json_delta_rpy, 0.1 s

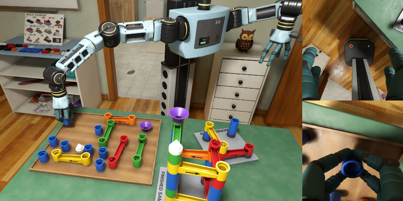R 31 -771 62, 0 0 -100, -88 47 0, 1, tips 19 -8 128, 19 9 129, -19 13 130, -19 -11 130. L 423 101 305, 0 0 -100, 0 -100 0, 112, tips 19 66 131, 19 -66 131, -19 -66 131, -19 66 131. Base. Camera 867 -847 661, -70 45 -55, 54 84 1

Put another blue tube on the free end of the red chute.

{"right": {"position": {"x": 11.5, "y": 11.3, "z": 13.5}, "grip": 0.00}}
